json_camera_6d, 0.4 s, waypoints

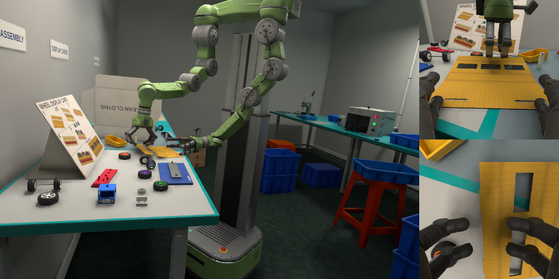R -327 29 1209, -17 97 16, 82 5 57, 43, tips 18 -30 131, 18 29 131, -18 29 131, -18 -29 131. L -173 35 1292, -84 12 -53, -54 -24 81, 126, tips 18 74 147, 18 -74 147, -18 -74 147, -18 74 146. Base. Camera 1159, 9 -97 -22
{"right": {"position": [-0.327, 0.029, 1.209], "rotation": [-0.541, -0.229, 0.809, 0.823, 0.053, 0.566], "gripper": 0.043, "thumb": [0.018, -0.030, 0.131], "index": [0.018, 0.029, 0.131], "middle": [-0.018, 0.029, 0.131], "ring": [-0.018, -0.029, 0.131]}, "left": {"position": [-0.173, 0.035, 1.292], "rotation": [0.029, -0.964, -0.263, -0.539, -0.237, 0.808], "gripper": 0.126, "thumb": [0.018, 0.074, 0.147], "index": [0.018, -0.074, 0.147], "middle": [-0.018, -0.074, 0.147], "ring": [-0.018, 0.074, 0.146]}, "base": [0.000, 0.000, 0.000]}

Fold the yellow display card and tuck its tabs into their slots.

{"right": {"position": [-0.326, 0.050, 1.201], "rotation": [-0.540, -0.231, 0.809, 0.836, -0.255, 0.485], "gripper": 0.042, "thumb": [0.018, -0.030, 0.131], "index": [0.018, 0.029, 0.131], "middle": [-0.018, 0.029, 0.131], "ring": [-0.018, -0.029, 0.131]}, "left": {"position": [-0.173, 0.040, 1.291], "rotation": [0.025, -0.963, -0.267, -0.539, -0.238, 0.808], "gripper": 0.126, "thumb": [0.018, 0.074, 0.147], "index": [0.018, -0.074, 0.147], "middle": [-0.018, -0.072, 0.147], "ring": [-0.018, 0.075, 0.146]}, "base": [0.000, 0.000, 0.000]}
